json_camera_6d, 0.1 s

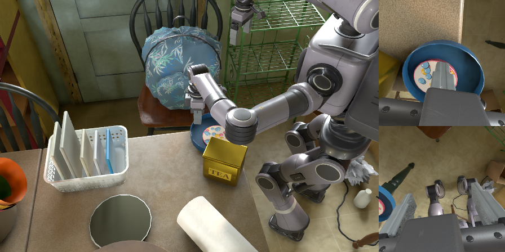R 209 -372 1425, 1 66 75, 60 -61 53, 94. L 32 -21 1310, 0 75 66, 6 -66 75, 0. Camera 1823, -1 -66 -75
{"right": {"position": [0.209, -0.372, 1.425], "rotation": [-0.804, -0.446, 0.395, 0.595, -0.608, 0.525], "gripper": 0.094}, "left": {"position": [0.032, -0.021, 1.310], "rotation": [-0.998, -0.040, 0.049, 0.063, -0.664, 0.745], "gripper": 0.000}}

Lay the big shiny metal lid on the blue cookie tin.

{"right": {"position": [0.209, -0.372, 1.425], "rotation": [-0.804, -0.445, 0.395, 0.595, -0.608, 0.525], "gripper": 0.094}, "left": {"position": [0.003, 0.011, 1.280], "rotation": [-0.987, -0.113, 0.110, 0.157, -0.609, 0.778], "gripper": 0.000}}
